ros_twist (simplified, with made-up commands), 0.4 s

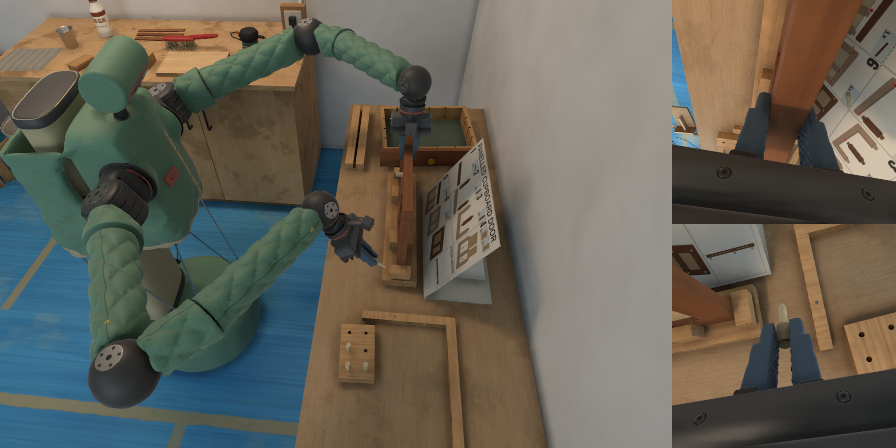R 764 -361 208, 59 -6 -80, -9 -100 0, 12. L 875 -30 271, -2 -27 -96, 100 -8 0, 24. Base. Camera 721 -1030 1096, -4 66 -75, 100 3 -3

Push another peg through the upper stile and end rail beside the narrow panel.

right_twist: {linear: {x: 0.023, y: 0.204, z: 0.095}, angular: {x: -0.08, y: -1.06, z: 0.00}}
right_gripper: {position: 0.000}
left_twist: {linear: {x: 0.000, y: 0.000, z: 0.000}, angular: {x: 0.00, y: 0.00, z: 0.00}}
left_gripper: {position: 0.000}
cmd_vel: {linear: {x: 0.000, y: 0.000}, angular: {z: 0.000}}
